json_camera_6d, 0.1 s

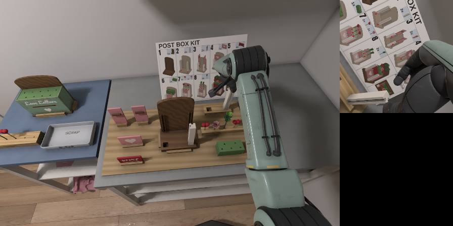R 226 -112 648, 44 39 81, -29 -79 54, 22, tips 19 28 148, 20 85 150, 8 53 89, -13 49 80. Base. Camera 1506, -5 -57 -82
{"arm": {"position": [0.226, -0.112, 0.648], "rotation": [-0.852, 0.469, 0.235, -0.286, -0.791, 0.541], "gripper": 0.022, "thumb": [0.019, 0.028, 0.148], "index": [0.020, 0.085, 0.150], "middle": [0.008, 0.053, 0.089], "ring": [-0.013, 0.049, 0.080]}, "base": [0.000, 0.000, 0.000]}

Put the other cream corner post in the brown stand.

{"arm": {"position": [0.245, -0.121, 0.671], "rotation": [-0.850, 0.394, 0.349, -0.151, -0.818, 0.555], "gripper": 0.022, "thumb": [0.019, 0.028, 0.148], "index": [0.020, 0.085, 0.150], "middle": [0.008, 0.053, 0.089], "ring": [-0.013, 0.049, 0.080]}, "base": [0.000, 0.000, 0.000]}
